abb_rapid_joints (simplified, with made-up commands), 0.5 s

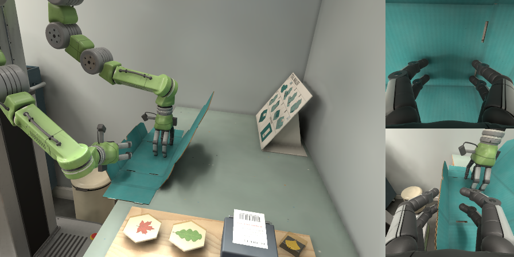R joints 20 -34 71 30 105 -118 3, 379 -68 900, 7 94 -34, 99 -3 14, 39, tips 19 -28 147, 18 28 146, -18 27 146, -18 -29 146. L joints -13 -8 58 36 33 -103 -46, 497 98 837, 1 -1 -100, 2 100 -1, 84, tips 18 51 146, 18 -50 147, -18 -51 147, -18 51 147. Torso joints 806. Base. Camera 727 -888 1381, -11 91 -41, 99 15 7
T_ROB_R: MoveAbsJ [20.4,-33.8,70.5,29.7,105.3,-118.0,3.4], v10, fine, tool0;
T_ROB_R: g_MoveTo 39.5;
T_ROB_R: Set_thumb [18.6,-27.9,146.6];
T_ROB_R: Set_index [18.4,27.6,146.3];
T_ROB_R: Set_middle [-18.4,27.3,146.3];
T_ROB_R: Set_ring [-18.4,-28.7,146.3];
T_ROB_L: MoveAbsJ [-13.1,-8.5,58.3,36.1,32.6,-103.2,-45.9], v10, fine, tool0;
T_ROB_L: g_MoveTo 84.3;
T_ROB_L: Set_thumb [18.4,50.7,146.4];
T_ROB_L: Set_index [18.4,-49.7,146.9];
T_ROB_L: Set_middle [-18.4,-51.0,146.8];
T_ROB_L: Set_ring [-18.4,50.8,146.6];
Set_torso [806.5];
Set_base [0.0,0.0,0.0];

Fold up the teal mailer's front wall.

T_ROB_R: MoveAbsJ [13.9,-20.3,65.2,24.3,96.3,-109.3,12.0], v150, fine, tool0;
T_ROB_R: g_MoveTo 39.7;
T_ROB_R: Set_thumb [18.6,-28.0,146.3];
T_ROB_R: Set_index [18.4,27.9,146.3];
T_ROB_R: Set_middle [-18.4,27.6,146.4];
T_ROB_R: Set_ring [-18.4,-19.9,144.6];
T_ROB_L: MoveAbsJ [-13.0,-7.6,56.3,35.3,31.9,-101.5,-47.1], v20, fine, tool0;
T_ROB_L: g_MoveTo 88.2;
T_ROB_L: Set_thumb [18.4,50.8,146.6];
T_ROB_L: Set_index [18.4,-53.7,146.9];
T_ROB_L: Set_middle [-18.4,-50.2,146.9];
T_ROB_L: Set_ring [-18.4,49.0,148.0];
Set_torso [805.5];
Set_base [0.1,0.0,0.0];
